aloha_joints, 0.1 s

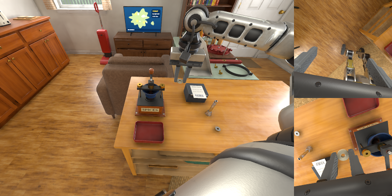R joints 96 72 -88 111 -85 97 -105, 394 -332 270, 0 0 -100, 58 81 0, 25. L joints -26 136 38 95 131 -90 30, 417 288 426, 0 0 -100, 0 -100 0, 110. Torso joints 456. Base. Head -27 46. Camera 112 -36 550, 62 -31 -72, -45 -89 0
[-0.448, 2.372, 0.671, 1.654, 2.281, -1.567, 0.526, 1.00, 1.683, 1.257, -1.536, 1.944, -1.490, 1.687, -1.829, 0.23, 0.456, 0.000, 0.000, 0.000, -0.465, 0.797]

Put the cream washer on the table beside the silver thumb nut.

[-0.447, 2.372, 0.671, 1.655, 2.280, -1.567, 0.527, 1.00, 1.676, 1.495, -1.510, 2.106, -1.483, 1.706, -1.852, 0.18, 0.456, 0.000, 0.000, 0.000, -0.464, 0.797]
